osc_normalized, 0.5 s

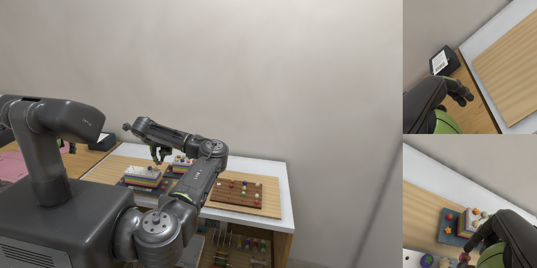R 540 -1 992, 0 1 -100, 96 -28 0, 7, tips 15 30 124, 16 60 126, 7 44 70, -10 41 62, -22 40 57. L 444 393 1012, 0 0 -100, -100 1 0, 69, tips 15 -5 124, 23 -89 125, 6 -88 125, -10 -40 66, -22 -39 60. Base. Camera -303 -392 1536, 88 22 -42, 24 -97 1

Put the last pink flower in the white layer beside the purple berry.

[-0.055, 0.427, -0.097, -0.005, 0.004, 0.012, 1.00, 0.000, 0.000, 0.000, 0.000, 0.000, 0.000, 0.000, 0.000, 0.000, 0.000, 0.000, 0.000, 0.000, 0.000, 0.000, -0.001, 0.002, -0.001, 0.000, 0.000, 0.000, -0.44, 0.000, 0.000, 0.000, 0.000, 0.000, 0.000, 0.000, 0.000, 0.000, 0.000, 0.000, 0.000, 0.000, 0.000, 0.000, 0.000, 0.000, 0.000]
